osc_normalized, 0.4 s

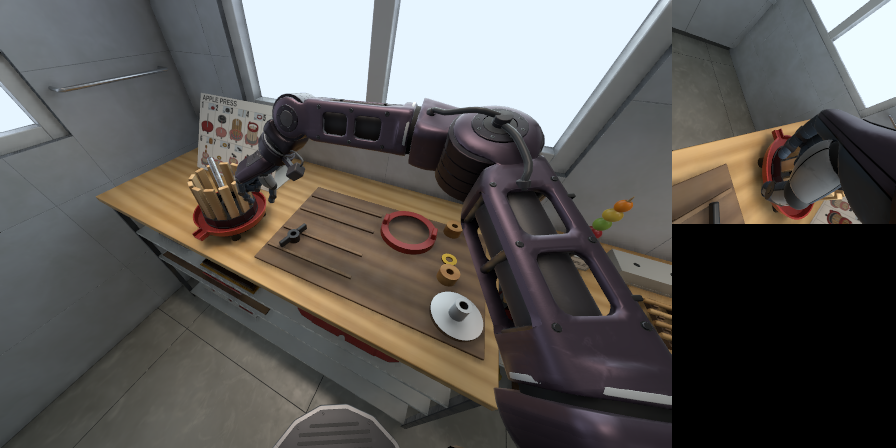R 520 142 226, 18 4 -98, -4 100 3, 17, tips 13 19 105, 13 61 106, 5 36 62, -8 34 56, -18 32 50. Base. Camera 133 -4 526, 71 -3 -70, -4 -100 0

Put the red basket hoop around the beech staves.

[0.024, -0.203, -0.067, 0.042, 0.015, -0.056, 0.43, 0.001, -0.026, 0.000, 0.001, 0.027, 0.001, 0.000, 0.000, 0.000, 0.000, 0.000, 0.000, 0.000, 0.000, 0.000, -0.001, -0.002, 0.000]
